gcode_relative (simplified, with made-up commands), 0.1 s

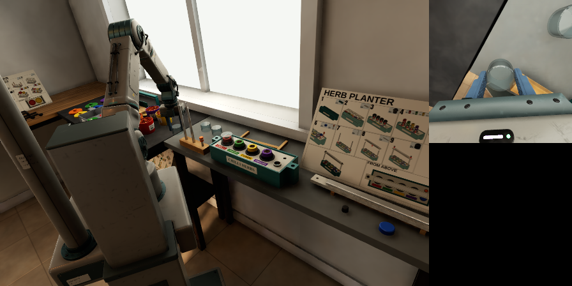R 573 -183 65, 0 0 -100, -38 -92 0, 51. Base. Camera -617 -125 624, 85 -17 -50, -27 -95 -14

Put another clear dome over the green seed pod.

G91 G1 X0.9 Y-10.9 Z19.3 A0.0 B0.0 C0.4 S41.2
